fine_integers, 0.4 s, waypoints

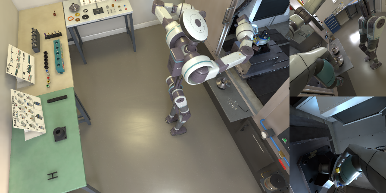R 823 207 289, 20 -60 -77, 95 32 0, 14, tips 21 33 153, 23 82 155, 9 54 93. L 372 419 214, 5 1 -100, -6 100 1, 19, tips 22 -31 153, 23 -85 155, 9 -55 93. Base. Camera -614 -1071 1805, 11 52 -84, 96 -28 -5
82254,20717,28894,14790,20542,-5319,1443,2143,3330,15318,2289,8199,15461,851,5426,9304,37176,41946,21363,-957,30905,149,1908,2185,-3054,15347,2254,-8542,15456,871,-5462,9270,0,0,0

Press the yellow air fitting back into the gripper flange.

82181,20786,29045,14833,20451,-5092,1484,2156,3366,15341,2249,8213,15461,840,5426,9370,37173,41951,21362,-955,30905,149,1895,2218,-3087,15340,2241,-8511,15449,863,-5467,9286,-6,8,7
